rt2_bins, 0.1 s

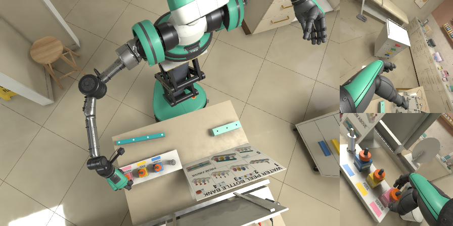R 500 -578 124, 0 0 -100, 97 22 0, 46, tips 15 17 124, 24 76 125, 6 78 125, -10 40 65, -22 40 58. L 384 315 545, 86 -39 -34, -22 -87 44, 96, tips 15 12 123, 21 -106 124, 4 -106 125, -13 -107 122, -28 -104 102. Base. Camera 543 -349 1110, -24 12 -96, 45 89 0

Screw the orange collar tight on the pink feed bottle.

0 128 128 128 128 128 158 134 128 128 128 128 128 128 128 128 128 128 128 128 128 128 128 128 128 128 128 128 128 0 128 128 128 128 128 128 128 128 128 128 128 128 128 128 128 128 128 128
